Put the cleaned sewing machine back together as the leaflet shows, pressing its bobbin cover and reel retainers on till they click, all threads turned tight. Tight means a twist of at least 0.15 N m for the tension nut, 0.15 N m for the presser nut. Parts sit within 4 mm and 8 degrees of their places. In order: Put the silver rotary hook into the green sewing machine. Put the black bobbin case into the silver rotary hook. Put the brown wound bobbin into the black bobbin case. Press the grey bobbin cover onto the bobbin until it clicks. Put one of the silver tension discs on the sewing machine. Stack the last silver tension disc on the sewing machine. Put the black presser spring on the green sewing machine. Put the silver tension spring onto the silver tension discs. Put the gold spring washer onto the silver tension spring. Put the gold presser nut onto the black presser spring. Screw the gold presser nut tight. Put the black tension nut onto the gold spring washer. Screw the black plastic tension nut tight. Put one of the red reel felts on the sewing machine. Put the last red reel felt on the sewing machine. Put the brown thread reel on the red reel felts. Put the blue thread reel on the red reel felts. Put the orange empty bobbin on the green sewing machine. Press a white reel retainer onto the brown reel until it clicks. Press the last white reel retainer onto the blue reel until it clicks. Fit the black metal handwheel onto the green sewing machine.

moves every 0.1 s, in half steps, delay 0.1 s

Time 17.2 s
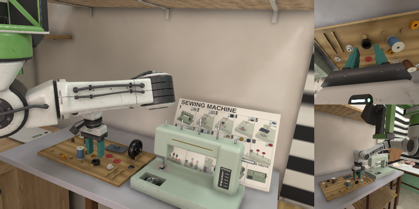C516 R445621481504600508410500544044e502537420

hold
R501518498e502506501
R499536497e499518506
R498538499
R500528500
R500514500
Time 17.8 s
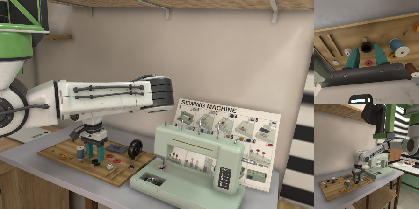C516 R444627480504600507410500544044e501540420

hold
hold
R500498500502500501480
hold
R500500500500500500500
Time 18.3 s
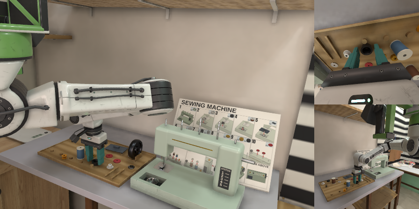C516 R445628480504600508410500544044e502541420

hold
hold
hold
hold
hold
